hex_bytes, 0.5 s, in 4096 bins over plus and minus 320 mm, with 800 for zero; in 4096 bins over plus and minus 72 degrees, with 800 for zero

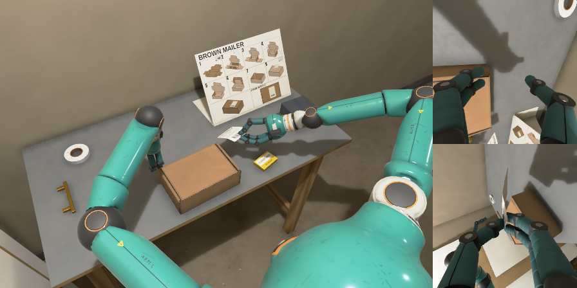R 102 775 761, -89 43 10, 40 88 -26, 0, tips 0 -7 145, 12 5 146, -12 6 145. L -211 776 667, -19 94 29, -51 -34 79, 70, tips 0 44 145, 12 -43 146, -12 -43 147. Base. Camera 930, 1 74 68, 100 -1 0

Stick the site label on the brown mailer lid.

53F7DB9BC8378848C6FFF800800800800800800800800800800800800800800800708800800800800800800800800800800800800
